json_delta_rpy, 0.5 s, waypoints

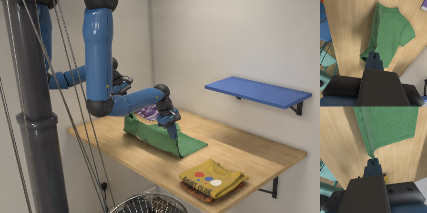R 404 -204 126, 26 -5 -97, 97 1 26, 3. L 379 101 207, 28 -13 -95, 96 2 28, 2. Base. Camera -615 -1298 815, 61 71 -34, 75 -66 -4

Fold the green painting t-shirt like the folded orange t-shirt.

{"right": {"position": {"x": -46.5, "y": 0.0, "z": -43.2}, "rotation": {"roll": 0.5, "pitch": 2.4, "yaw": 0.0}, "grip": 0.00}, "left": {"position": {"x": -52.4, "y": -0.2, "z": -46.7}, "rotation": {"roll": 1.6, "pitch": 3.1, "yaw": 0.0}, "grip": 0.00}}
